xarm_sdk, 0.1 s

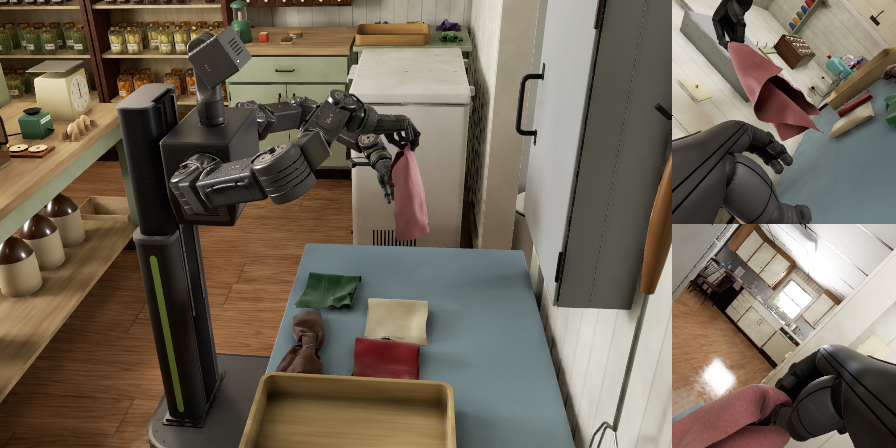R 531 -30 1108, 45 13 -88, 85 25 47, 0, tips 14 36 102, 20 48 104, 5 47 104, -9 36 47, -18 35 43. L 485 156 887, 25 -52 -82, -36 73 -57, 40, tips 13 -13 105, 20 -65 105, 5 -66 106, -8 -34 56, -18 -33 50. Base. Camera 561 -1469 1675, -13 87 -47, 99 13 -3
right.set_servo_cartesian([531.2, -29.9, 1107.9, 152.0, 0.0, 106.1])
right.set_gripper_position(0)
right.move_thumb(13.7, 35.8, 102.3)
right.move_index(19.7, 47.9, 104.4)
right.move_middle(5.5, 46.5, 103.8)
right.move_ring(-8.5, 35.7, 47.1)
right.move_little(-18.2, 34.8, 42.7)
left.set_servo_cartesian([485.4, 155.6, 886.7, -144.9, -0.2, -153.7])
left.set_gripper_position(420)
left.move_thumb(12.6, -13.1, 104.6)
left.move_index(19.7, -65.3, 105.3)
left.move_middle(5.1, -65.7, 105.5)
left.move_ring(-8.1, -33.6, 55.6)
left.move_little(-18.0, -33.0, 50.2)
base.move(0.0, 0.0, 0.0)

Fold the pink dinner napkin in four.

right.set_servo_cartesian([531.5, -27.2, 1113.9, 152.0, 0.0, 106.1])
right.set_gripper_position(6)
right.move_thumb(13.7, 38.5, 101.4)
right.move_index(19.2, 46.6, 104.2)
right.move_middle(5.4, 45.7, 103.5)
right.move_ring(-9.0, 35.2, 47.5)
right.move_little(-17.9, 34.8, 42.6)
left.set_servo_cartesian([486.4, 155.5, 888.3, -142.8, -4.2, -153.5])
left.move_thumb(12.8, -12.7, 104.6)
left.move_index(19.7, -65.2, 105.3)
left.move_middle(5.1, -65.9, 105.6)
left.move_little(-17.0, -32.9, 50.1)
base.move(0.1, 0.0, 0.0)
